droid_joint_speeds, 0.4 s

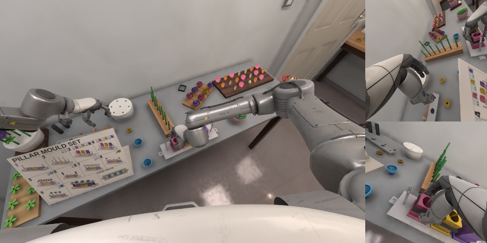R joints 59 37 -92 105 -162 52 -88, 490 -11 71, -4 17 -98, 94 33 2, 45, tips 13 19 134, 26 81 136, 7 81 135, -11 47 60. L joints 82 79 -127 107 -13 -2 101, 565 330 222, 0 1 -100, -77 64 0, 57, tips 13 -14 134, 26 -88 135, 7 -87 135, -11 -43 71. Torso joints 918. Base. Head -6 55. Camera 127 -6 785, 56 -6 -82, -11 -99 0

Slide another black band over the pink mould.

[0.00, 0.00, 0.00, -0.01, 0.00, -0.01, 0.00, 0.70, 0.000, 0.000, 0.000, 0.000, 0.000, 0.000, 0.000, 0.000, 0.000, 0.000, 0.000, 0.000, 0.00, 0.00, 0.00, 0.00, 0.00, 0.00, 0.00, 0.44, 0.000, 0.000, 0.000, 0.000, 0.000, 0.000, 0.000, 0.000, 0.000, 0.000, 0.000, 0.000, 0.000, 0.000, 0.000, 0.000, 0.00, 0.00]
